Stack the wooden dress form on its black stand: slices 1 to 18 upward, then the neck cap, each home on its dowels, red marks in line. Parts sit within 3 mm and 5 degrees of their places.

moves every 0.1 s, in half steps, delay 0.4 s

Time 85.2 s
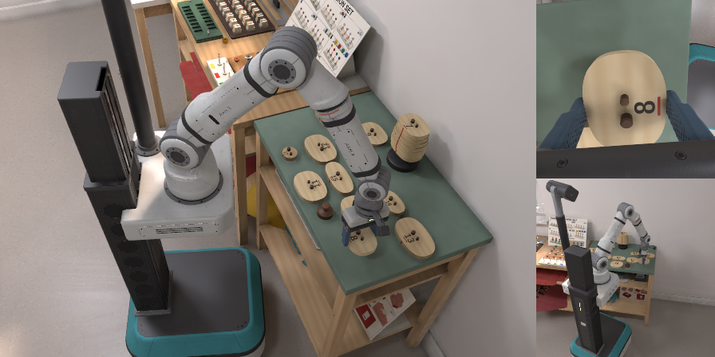C549 R566772446500600499406500465077e510640461

R546454585
R546456585
R549458586
R549458586
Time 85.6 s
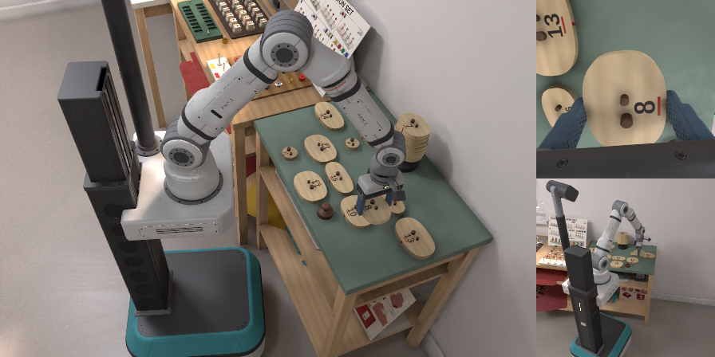C549 R576762465500600499406500465077e510639472

R548456584502498499500
R546454585
R546458585
R549462586500500500500
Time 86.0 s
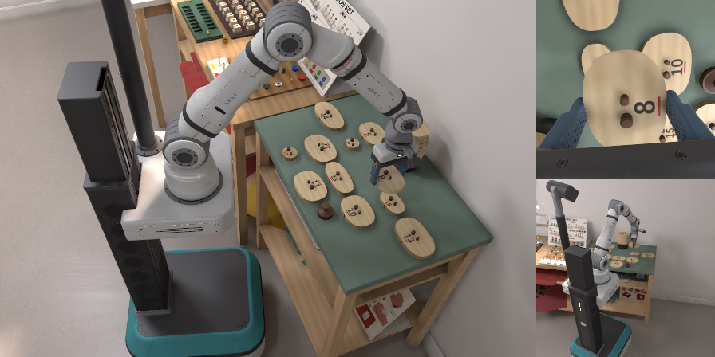C549 R587753484500600499406500465077e511640480

R549466588
R550474590
R550486590
R549496588
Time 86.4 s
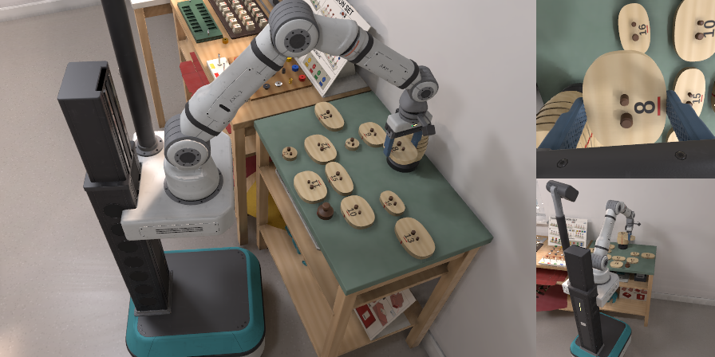C549 R597744502500600500407500464077e515644488

R539506572
R522516542
R508516514
R503508503
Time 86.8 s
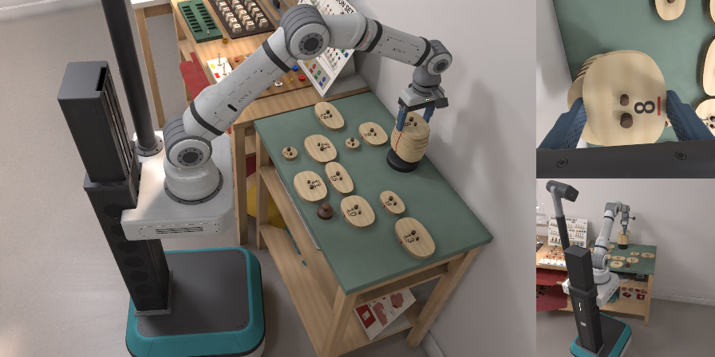C549 R608740522500600500407499464077e523654498

hold
R500498500500498500500
hold
hold
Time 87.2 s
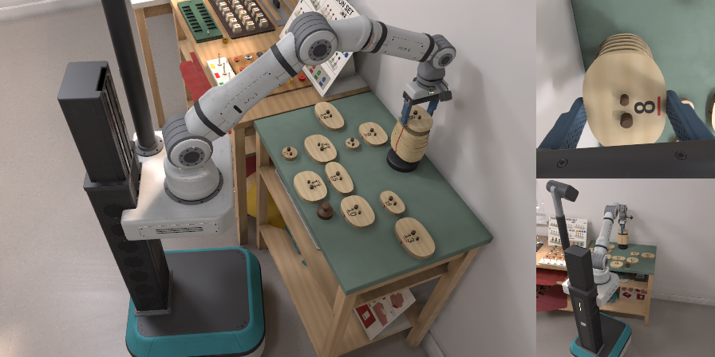C549 R611743527500600500407500464077e526658501

R498508501
R500514500
R500518500
R500516500
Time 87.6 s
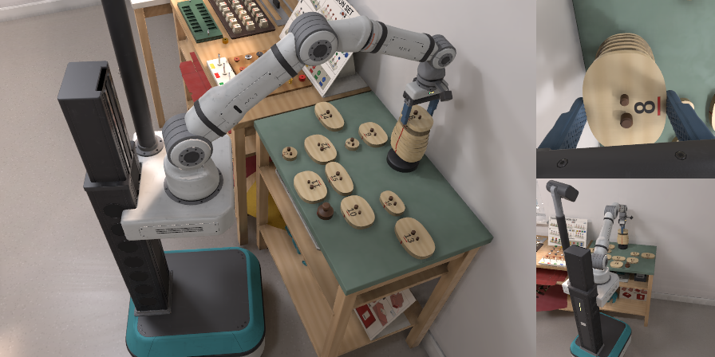C549 R611743527500600500407500463077e526658501

R498514501
R498512501
hold
R500502500
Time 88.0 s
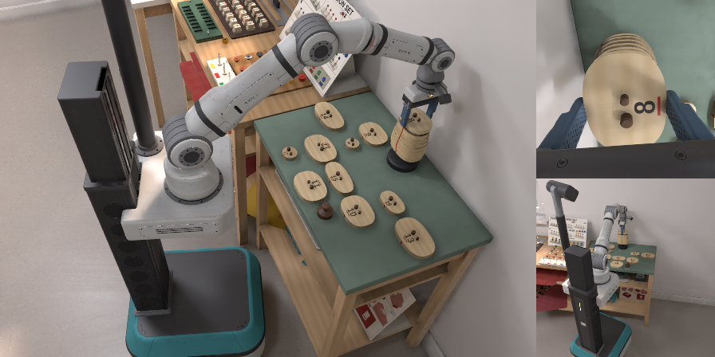C549 R611746527500600500407500463077e527659501

hold
hold
R500502500500500500513
hold
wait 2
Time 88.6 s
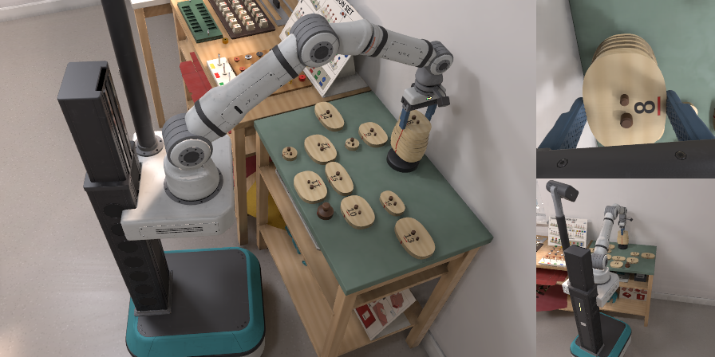C549 R611748528500600500407500463077e527660501

hold
hold
R500488500
R500470500
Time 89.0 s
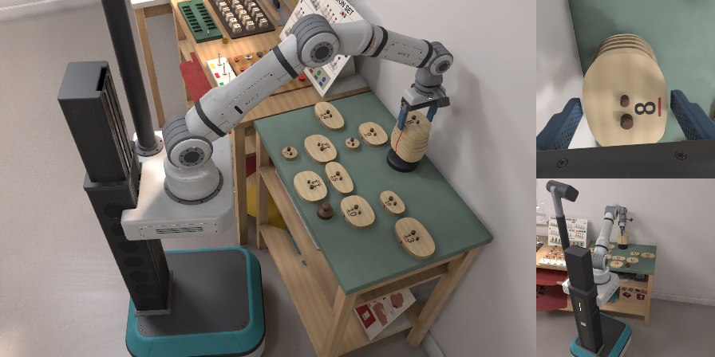C549 R611748528500600500407500463090e527660501

R486458516
R465460545
R450482568
R446516573
R450550568
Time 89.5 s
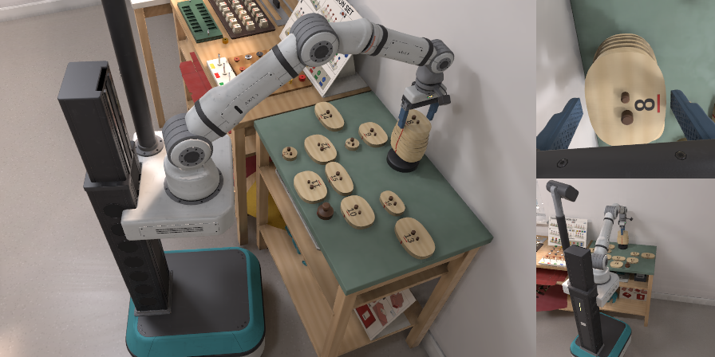C549 R611744528500600500407500463090e525658502

R456570560500498500500
R461582552
R465588547
R473592539
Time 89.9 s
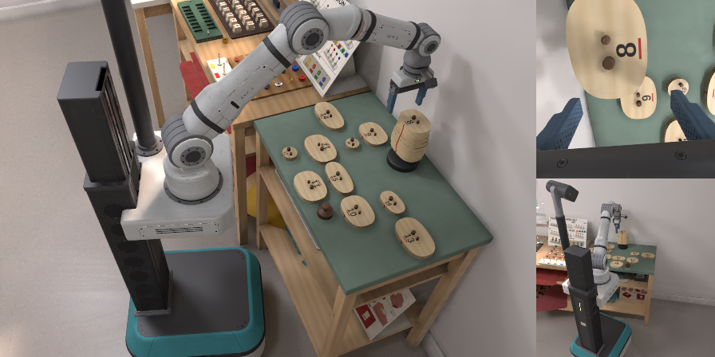C549 R600744542500600500407500463090e520654508

R480594526
R490580515
R495554505502498499500
R498528501
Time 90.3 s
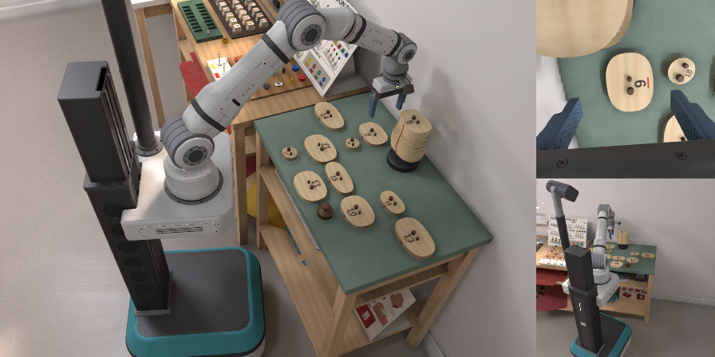C549 R592762553500600499407500462090e521659516

R499510498
hold
hold
hold
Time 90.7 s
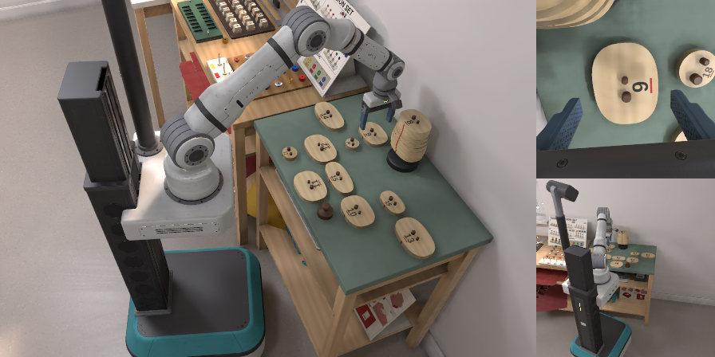C549 R590777556500600500408500461090e524665519

hold
R500520500
R500542500
R500546500
R500534500
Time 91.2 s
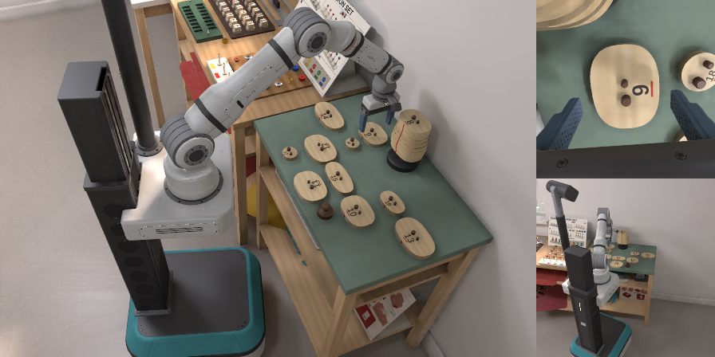C549 R590777556500600500408500461090e524665518

R498522501
R498516501
R500508500
R500502500
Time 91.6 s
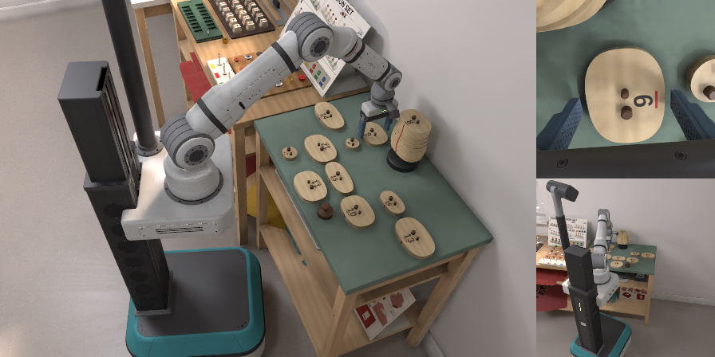C549 R590786556500600500408500461090e526670520

hold
hold
R500500500500500500479
hold
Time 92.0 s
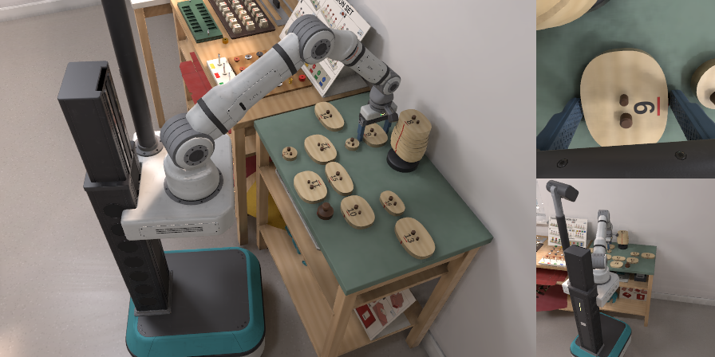C549 R590788556500600500408500461090e527671520

hold
hold
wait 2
R500488500
R500468500
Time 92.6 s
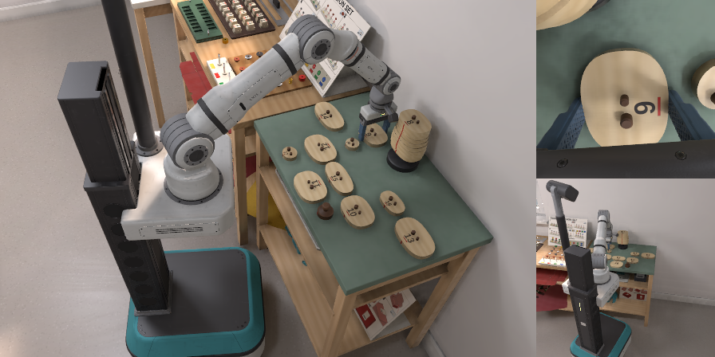C549 R590788556500600500408500461080e527671520

R500438500
R498408499
R498390501501502502500
R500386500
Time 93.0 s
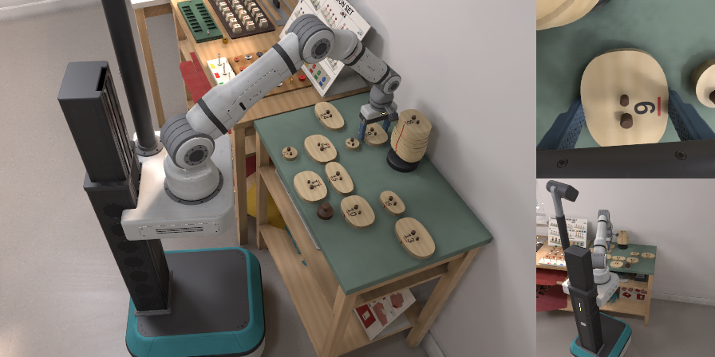C549 R590785556500600500408500461080e526669520

R501386498
R502388493498500501500
R515396479
R532410458
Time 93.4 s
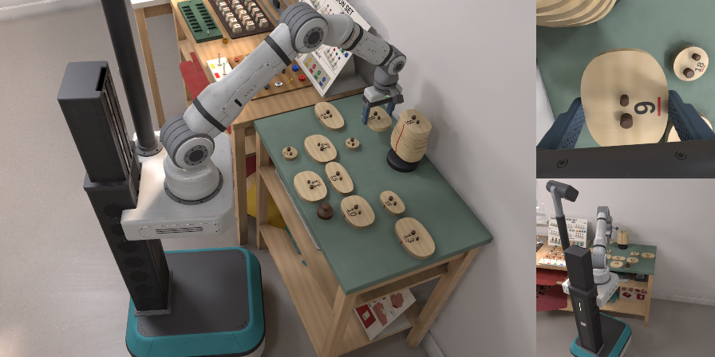C549 R590763556500600501407500462080e520659516

R546436435500502500500
R557464420
R563488414
R565502413
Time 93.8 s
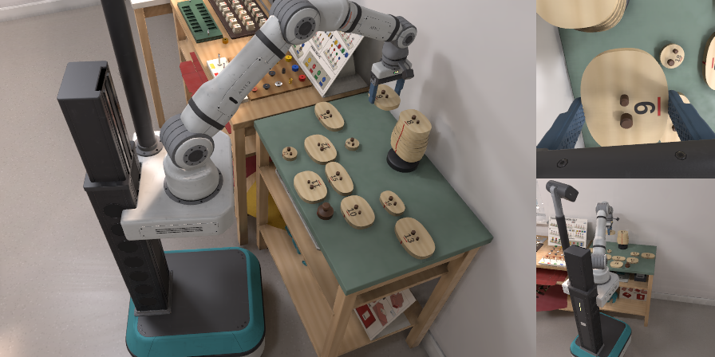C549 R594741551500600500407500462080e516652511

R551508430
R528514459
R512514484
R503508495
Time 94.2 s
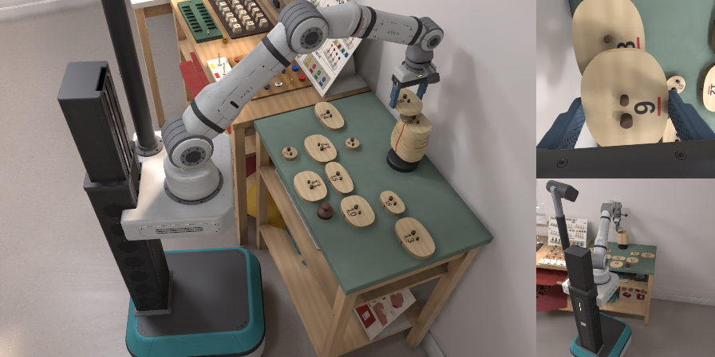C549 R607737533500600500407500463080e522655503

hold
hold
hold
R501508502
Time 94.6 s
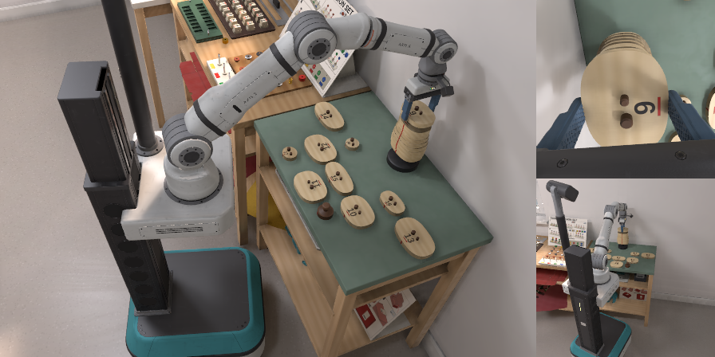C549 R611739527500600500407500463080e525657501

R501516502
R500518500
R500516500
R498514501
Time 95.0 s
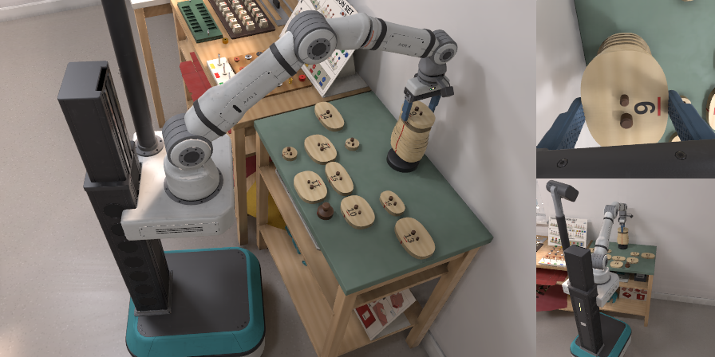C549 R611740527500600500407500463080e525657501

R498512501
hold
R499502498
hold
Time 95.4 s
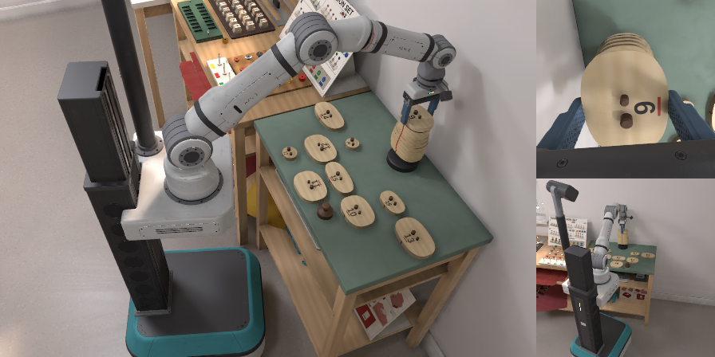C549 R611744528500600500407500463080e526658501

hold
R500502500500500500514
hold
hold
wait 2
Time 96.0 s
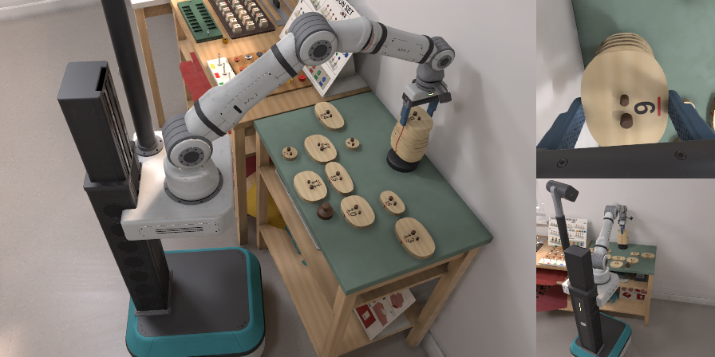C549 R611744528500600500407500463080e526658501

hold
R500490500
R500472500
R490452488
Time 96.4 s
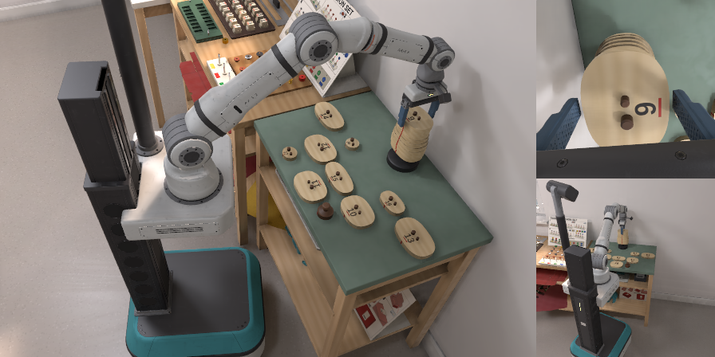C549 R611745528500600500407500463094e526659501

R475438470
R459446449
R444474433
R439504423
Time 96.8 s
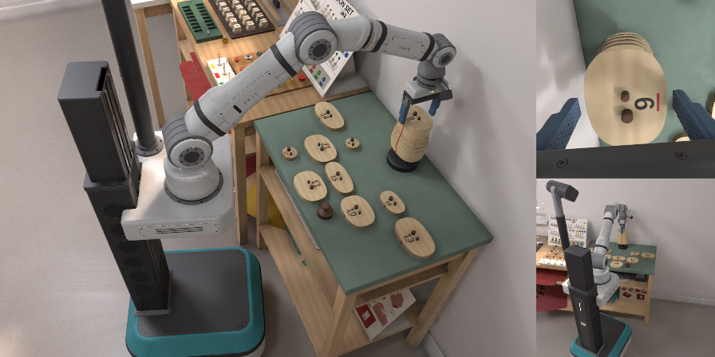C549 R611739527500600500407500463094e525656500

R439524423
R441542429
R444554434
R449562437
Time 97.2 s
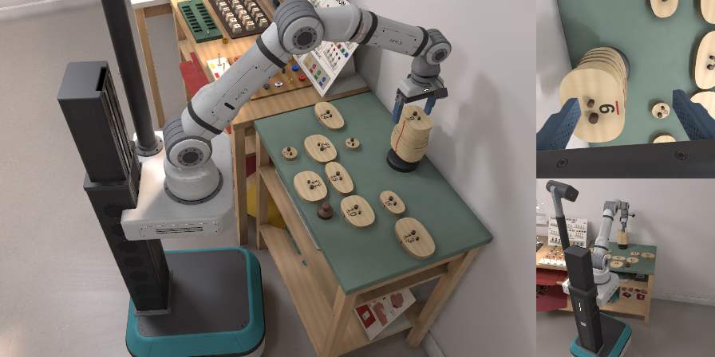C549 R600733513501600500407501463094e514644493

R452566439
R452568441
R453568442498502501500
R453570442
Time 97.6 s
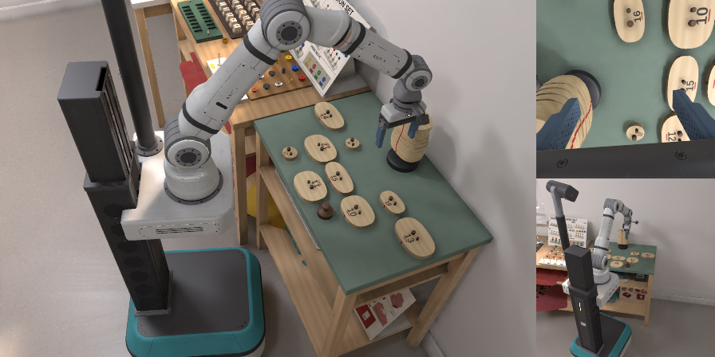C549 R588744499500600501407501463094e508638486

R454570440
R455570442
R456570446
R466560460
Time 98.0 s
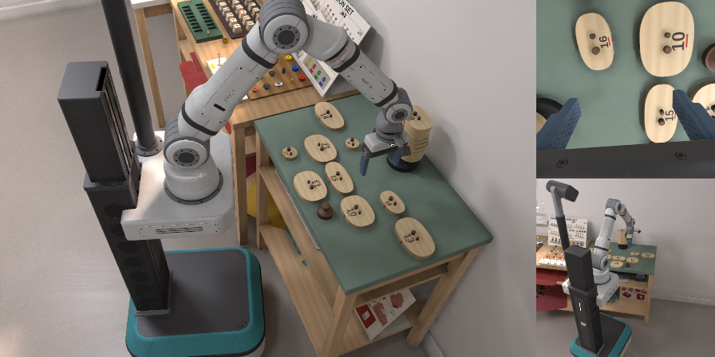C549 R577760486500600500407500464094e509638481

R481542478
R493526491
hold
hold
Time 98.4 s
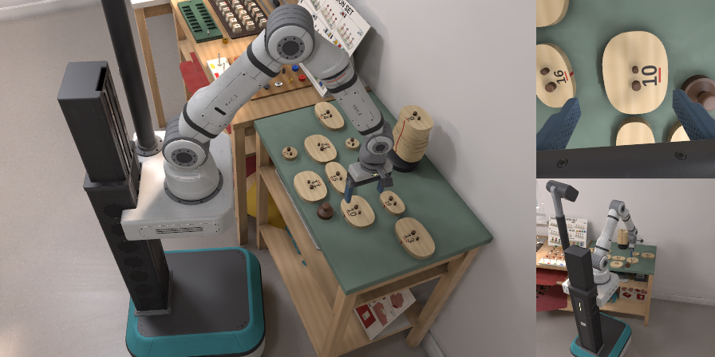C549 R568774474500600500407500464094e513641476

hold
hold
R498520501
R498540501
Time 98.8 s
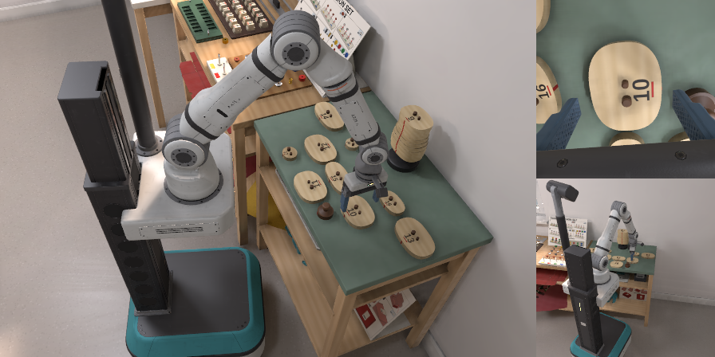C549 R568777473500600500407500464094e515642475

R498544501
R500534500
R500524500
R500516500
hold
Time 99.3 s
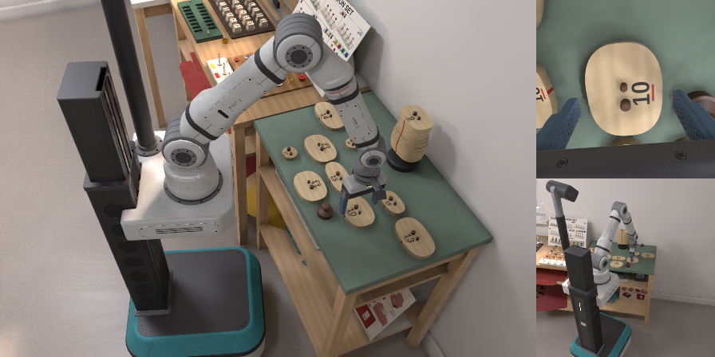C549 R567783473500600500407500464094e519646475

hold
R500500500
hold
hold
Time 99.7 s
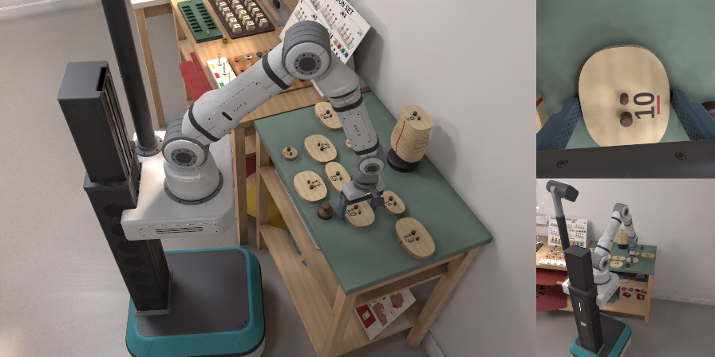C549 R567788473500600500407500464094e521649475

hold
R500500500500500500479
hold
hold
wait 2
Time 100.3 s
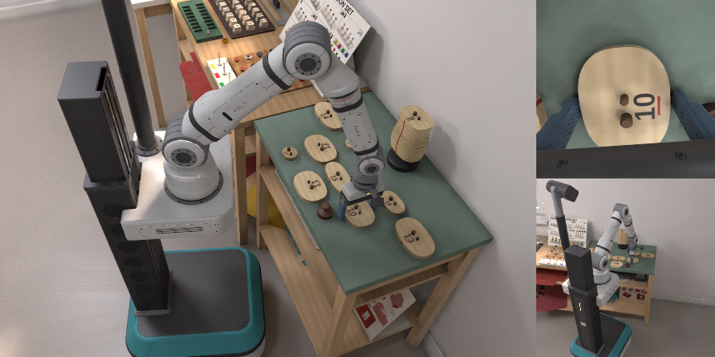C549 R567788474500600500407500464094e521649475

hold
R498488501
R498470501
R507446509
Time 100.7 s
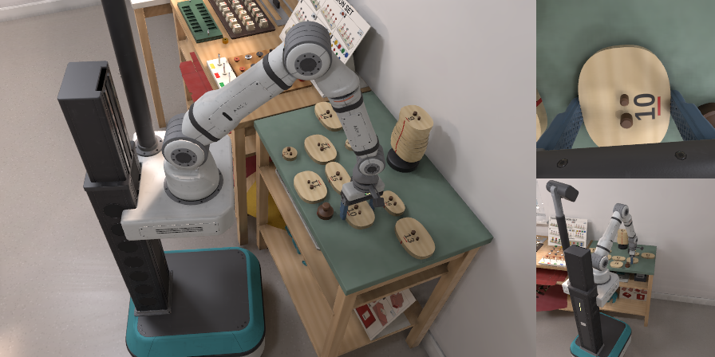C549 R567788474500600500407500464084e521649475

R519426524
R532416539
R541418549
R544424554
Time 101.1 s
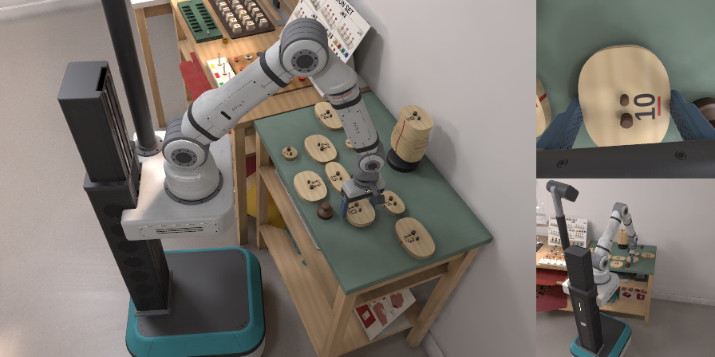C549 R568782474500600500407500464084e517645476

R545426556
R545426558
R545426556
R547428556
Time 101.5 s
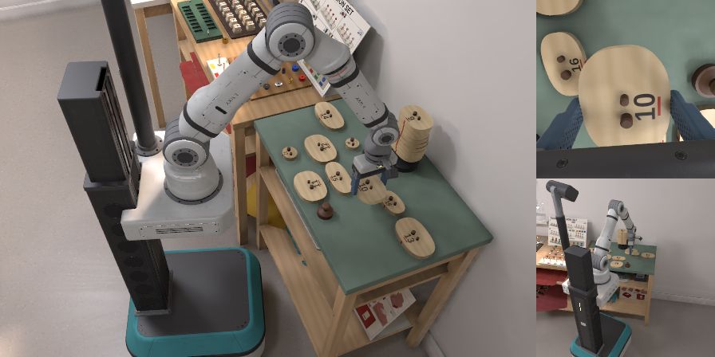C549 R576765484500600499407500464084e511640481

R547428558
R548432559
R551438563
R555450570
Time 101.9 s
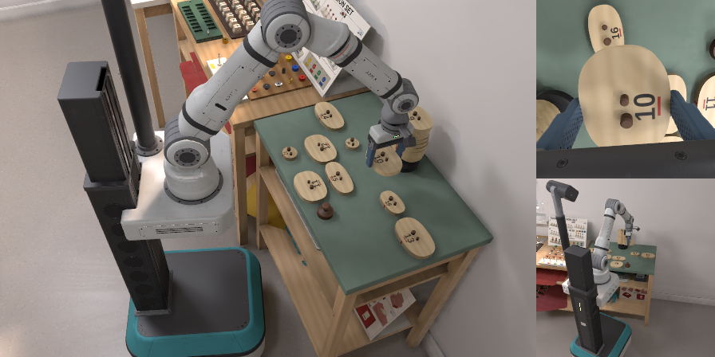C549 R586748496500600499407500464084e509639486

R560466575
R561482577
R562496574
R550508559502500499500
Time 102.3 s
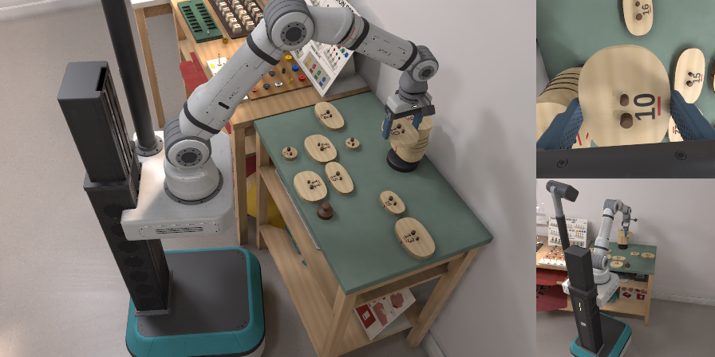C549 R597735510500600499407500464084e513642492

R529516536
R510514514
R501506504
hold
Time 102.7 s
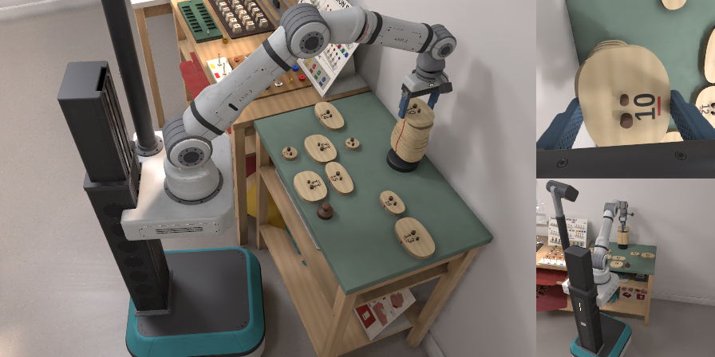C549 R610734526499600500407499464084e523654500

hold
hold
R500506500
R500514500500498500500
